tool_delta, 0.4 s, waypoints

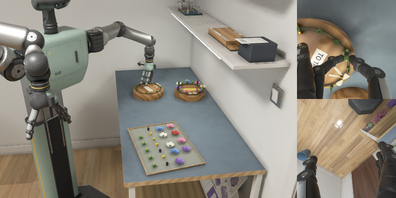R -361 552 894, 0 100 0, 60 0 80, 126, tips 0 -75 145, 23 74 147, 0 74 147, -23 74 147. L 1 867 2061, -1 100 1, 48 0 88, 7, tips 0 13 144, 23 -86 142, 0 -11 145, -23 -88 140. Base. Camera 944, 0 45 89, 100 1 0

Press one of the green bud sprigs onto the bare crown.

R501501500 L501502486501499501503t500502500i500499500m500499500r500499500 B500500499
